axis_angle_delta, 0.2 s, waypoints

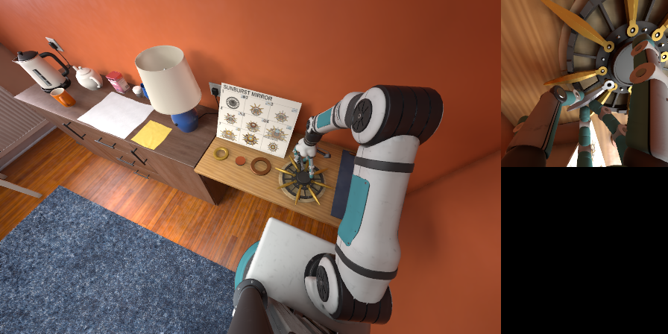R 564 170 54, 0 0 -100, -40 92 0, 16, tips 0 -15 146, 101 -33 138, 9 13 146, -10 14 146, -101 -33 138. Base. Camera 4 215 830, 46 20 -87, 40 -91 0

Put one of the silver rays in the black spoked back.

position: 0.0 0.0 -0.1; rotation: -0.10 0.16 -0.98 0.3; gripper: 0.1; thumb: 0.0 0.2 -0.1; index: 0.0 0.0 0.0; middle: -0.1 -0.3 -0.1; ring: 0.0 -0.1 0.0; little: 0.0 0.0 0.0
base: 0.0 0.0 0.0
